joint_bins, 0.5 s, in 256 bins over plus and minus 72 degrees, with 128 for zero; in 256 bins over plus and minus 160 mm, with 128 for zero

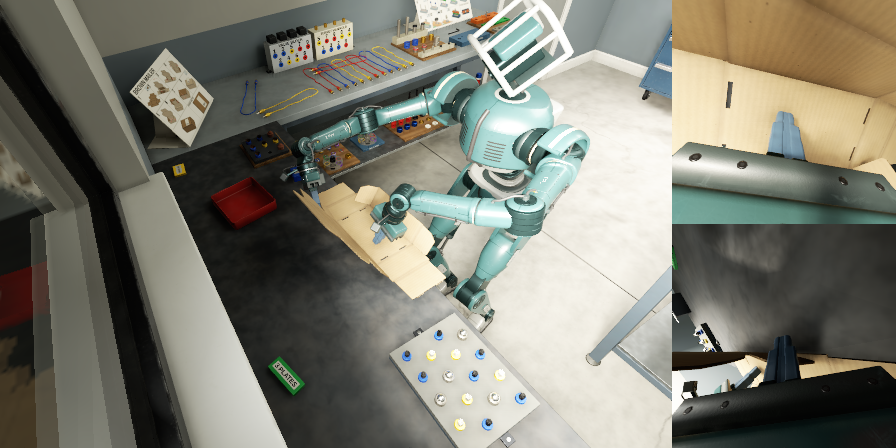R joints 72 31 -58 53 -79 77 -154, 637 -174 942, 16 66 -74, -15 -72 -67, 0. L joints 97 24 -104 88 -88 60 -112, 537 30 917, 22 -25 -94, 3 -96 27, 0. Torso joints 360. Base. Camera 1010 684 1831, -31 -62 -72, -86 51 -6

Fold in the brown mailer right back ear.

125 133 126 161 123 120 155 0 128 128 128 128 128 128 128 3 128 128 128 128
